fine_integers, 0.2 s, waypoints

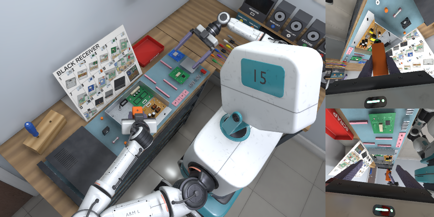R 458 -313 204, 14 81 -57, -99 17 0, 128. L 409 92 193, 51 -48 -71, 68 73 0, 42. Base. Camera 108 455 1109, 23 -44 -87, -75 -65 14
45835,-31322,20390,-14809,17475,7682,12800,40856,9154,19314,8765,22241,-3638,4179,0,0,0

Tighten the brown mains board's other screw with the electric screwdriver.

45820,-31356,20421,-14804,17562,7654,12800,40964,8529,22249,8786,22210,-3635,3177,43,51,1
